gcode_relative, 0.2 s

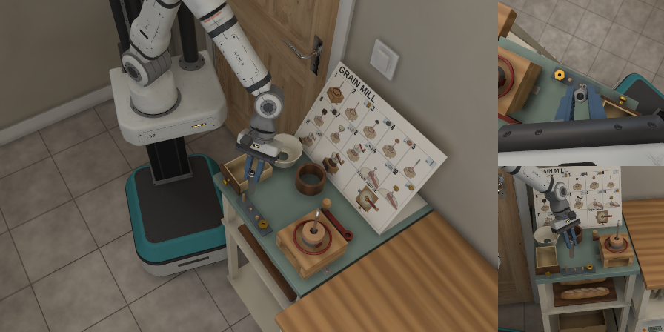R 484 197 161, 31 -29 -91, -68 -73 0, 18. Base. Camera 1183 -17 1224, -56 17 -81, 28 96 0

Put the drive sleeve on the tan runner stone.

G91 G1 X30.4 Y24.5 Z27.8 A0.0 B0.1 C0.2 S0.3
